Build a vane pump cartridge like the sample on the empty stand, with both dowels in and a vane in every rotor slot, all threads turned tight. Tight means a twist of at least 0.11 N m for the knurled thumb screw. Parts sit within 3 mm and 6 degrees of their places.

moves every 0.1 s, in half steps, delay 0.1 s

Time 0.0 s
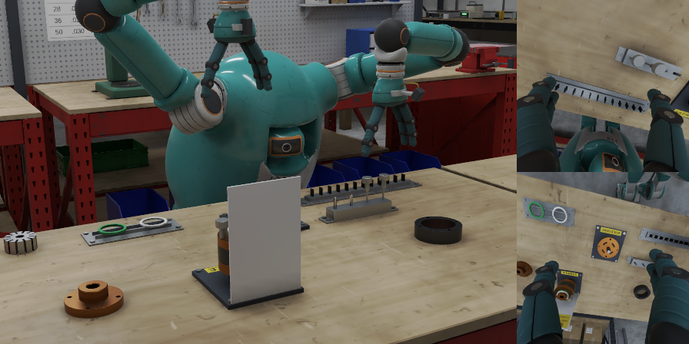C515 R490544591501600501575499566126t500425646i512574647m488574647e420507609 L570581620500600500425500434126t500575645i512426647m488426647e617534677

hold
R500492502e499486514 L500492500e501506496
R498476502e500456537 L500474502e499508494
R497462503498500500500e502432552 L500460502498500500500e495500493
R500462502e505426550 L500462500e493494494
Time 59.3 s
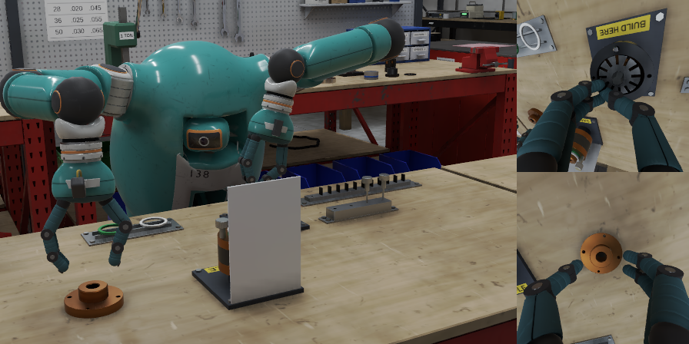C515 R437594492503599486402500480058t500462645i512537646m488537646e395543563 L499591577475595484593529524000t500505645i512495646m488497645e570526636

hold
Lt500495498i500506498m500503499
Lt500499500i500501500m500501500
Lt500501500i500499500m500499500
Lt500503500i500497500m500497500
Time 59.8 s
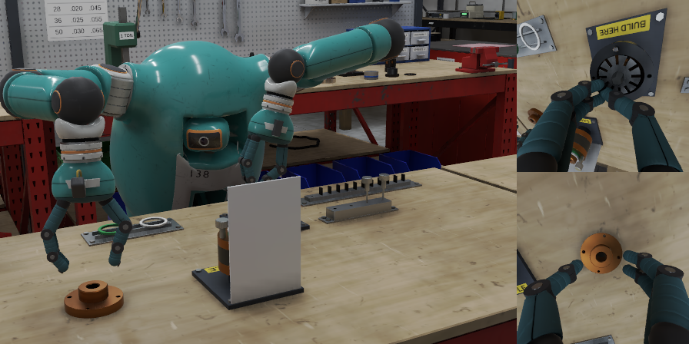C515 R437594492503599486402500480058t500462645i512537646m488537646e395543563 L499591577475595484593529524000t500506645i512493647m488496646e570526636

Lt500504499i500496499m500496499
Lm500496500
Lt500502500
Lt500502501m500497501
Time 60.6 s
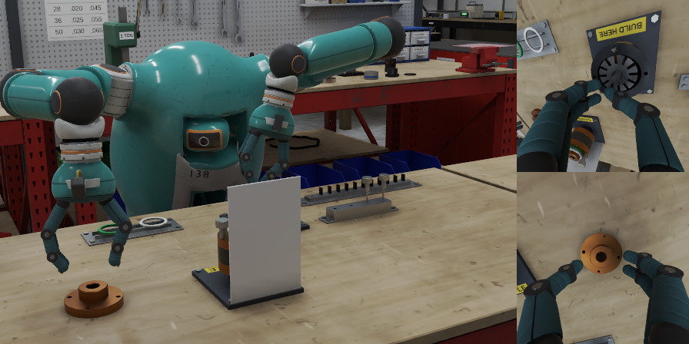C515 R437594492503599486402500480058t500462645i512537646m488537646e395543563 L501587579473595486594529516004t500511645i512489647m488490646e571526638

L544504555498576498500
L548514561498586498500
L548518561498588498500
L546520563498590500500
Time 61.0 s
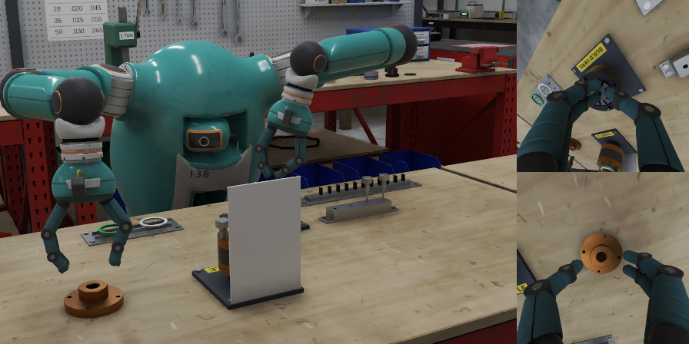C515 R437594492503599486402500480058t500462645i512537646m488537646e395543563 L510589592471596501587527459005t500512645i512489647m488490647e580532645

L546520561500588500500
L546522561498588500500
L546524563498590500500e521518523
L546524563498588500500e519510525
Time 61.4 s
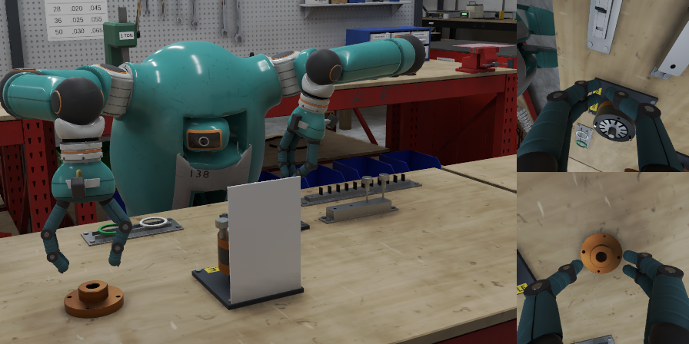C515 R437594492503599486402500480058t500462645i512537646m488537646e395543563 L520593606477596517544526414005t500512645i512489647m488489647e585537651

L546524563500590500500
L544524561500588502500
L540524555500578502500
L531518543498562502500
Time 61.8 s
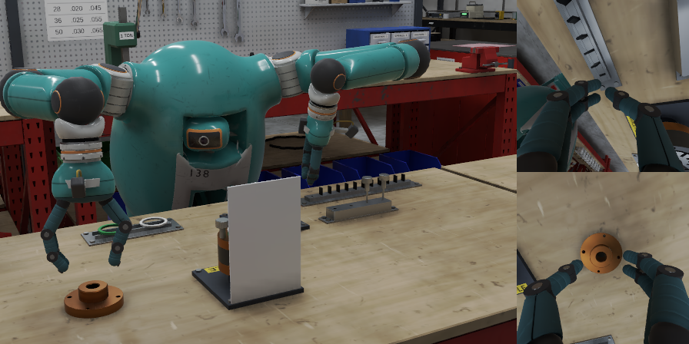C515 R437594492503599486402500480058t500462645i512537646m488537646e395542563 L530599619490596527484525404005t500512645i512489647m488489647e589540656

L519510527500538500500
L508504512500516500500
hold
hold
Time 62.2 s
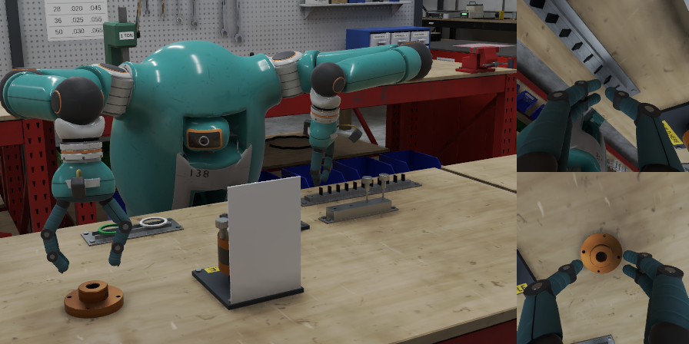C515 R437594492503599486402500480058t500462645i512537646m488537646e395542563 L533600623494596528467524409005t500512645i512489647m488489647e591541658

hold
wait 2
L498514500
L498526500
L500528500
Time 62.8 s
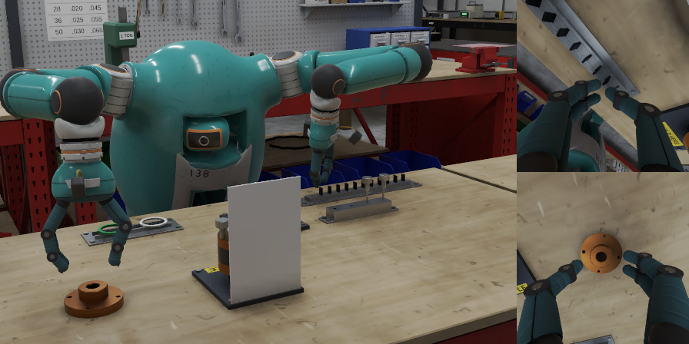C515 R437594492503599486402500480058t500462645i512537646m488537646e395542563 L533603623494596528468525409005t500512645i512489647m488489647e591542658

L500520500
L500512500
hold
hold
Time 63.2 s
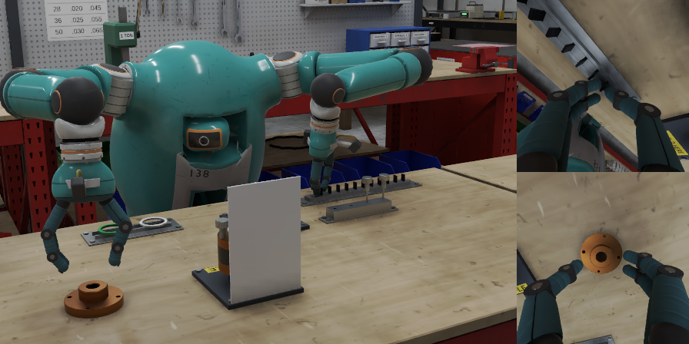C515 R437594492503599486402500480058t500462645i512537646m488537646e395542563 L533605623494596528468524409005t500512645i512489647m488489647e591544658

Lt500496500i500505500m500504500
Li500506500m500505500
Lt500496500m500505500
Lt500499499i500502499m500501499
Lt500495498i500505498m500504498
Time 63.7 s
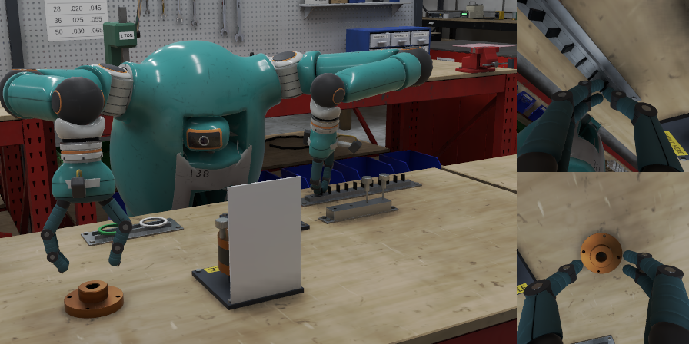C515 R437594492503599486402500480058t500462645i512537646m488537646e395542563 L533605623494596528468524409000t500508645i512494647m488494647e591544658

Lt500490496i500508496m500507497
Lt500488494i500510495m500508496
Lt500490495
Li500511495m500506497
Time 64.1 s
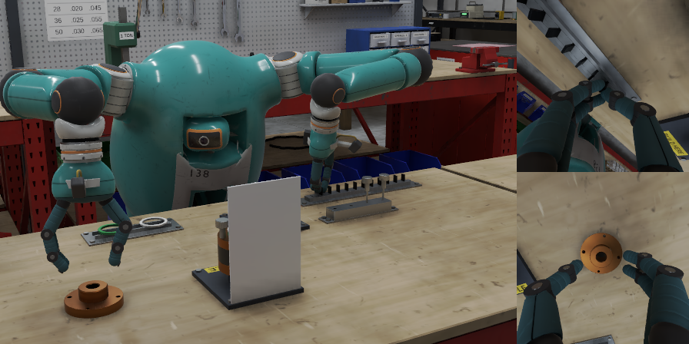C515 R437594492503599486402500480058t500462645i512537646m488537646e395542563 L533606623494596528468524409000t500505644i512495646m488498645e591544658

hold
hold
L500478498
L496456494500496500500
L481434477500476498500e486462484
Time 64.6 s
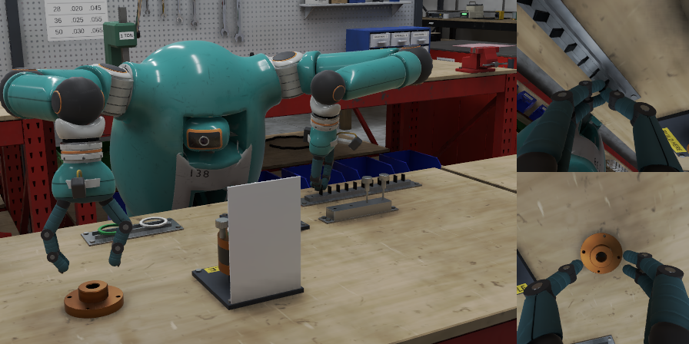C515 R437594492503599486402500480058t500462645i512537646m488537646e395542563 L532601622494596527469524408000t500505644i512495646m488498644e590542658

L467426457502454498500e477456473
L450432437502432498500
L440448424502418496500
L434462420502412496500
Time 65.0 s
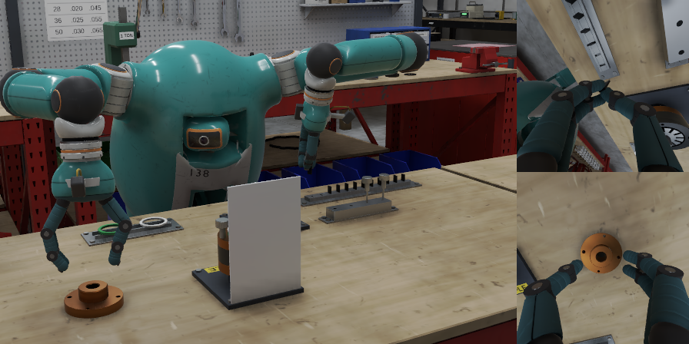C515 R437594492503599486402500480058t500462645i512537646m488537646e395542563 L522587610484596523514526404000t500505644i512495646m488498644e584534649

L434470420502410498500
L434476418504408498500
L434484418504408500500
L434494420502410500500e453476461
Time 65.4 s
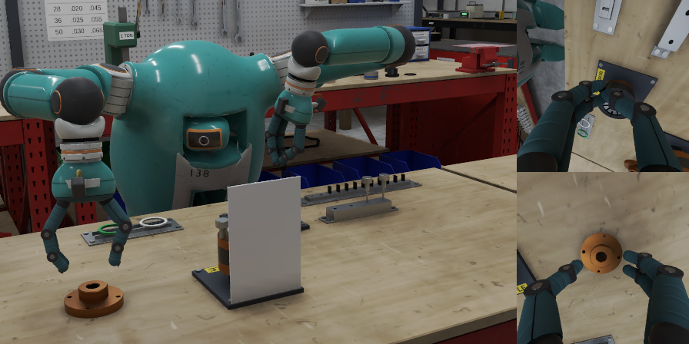C515 R437594492503599486402500480058t500462645i512537646m488537646e395542563 L508582592474596512571528435000t500505644i512495646m488498644e574529639

L438502426502416500500e453476465
L454516445502438500500
L473528467500462500500
L490524486
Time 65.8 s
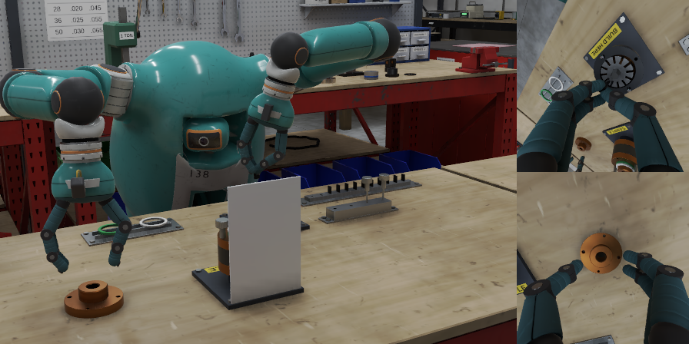C515 R437594492503599486402500480058t500462645i512537646m488537646e395543563 L497585579471596501592528474000t500505644i512495646m488498644e566527633

hold
L500500500500498500500
L500500500
hold
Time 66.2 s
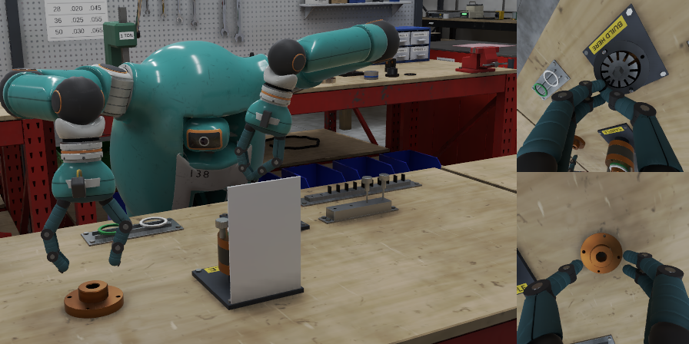C515 R437594492503599486402500480058t500462645i512537646m488537646e395543563 L497586579471596500593528477000t500505644i512495646m488498644e566527633

hold
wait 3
L500502502498502502500
L498504504498502504500
L496508504
